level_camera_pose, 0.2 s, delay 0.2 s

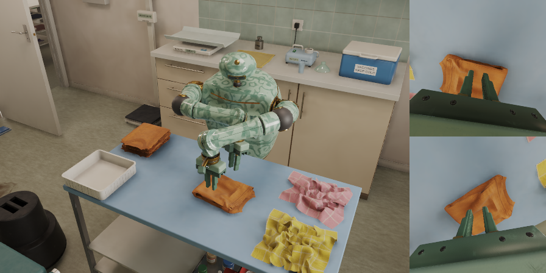R 106 892 1211, -8 99 -15, 58 -8 -81, 23. L 11 904 1101, 1 100 -1, -80 1 60, 20. Base. Camera 1001, -1 52 85, 100 2 0
R527723553492599485558492419023 L503726525501600499420501560020 B500500500

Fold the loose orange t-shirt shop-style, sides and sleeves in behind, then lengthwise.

R525723555492598484540489409023 L501726526502600498420503559023
